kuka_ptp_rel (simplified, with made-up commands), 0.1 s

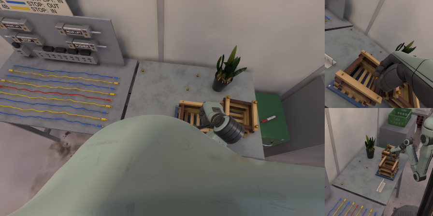R joints 65 -7 139 28 -103 -34, 320 -261 197, 1 0 -100, 95 -30 1, 3, tips 19 44 148, 31 67 150, 8 66 150, -14 51 67. Torso joints 779. Base. Camera 91 -12 878, 43 -8 -90, -19 -98 0

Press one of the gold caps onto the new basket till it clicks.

PTP_REL {A1 2.98, A2 0.20, A3 -0.26, A4 1.46, A5 -1.04, A6 -2.03}
GRIP(0.0)
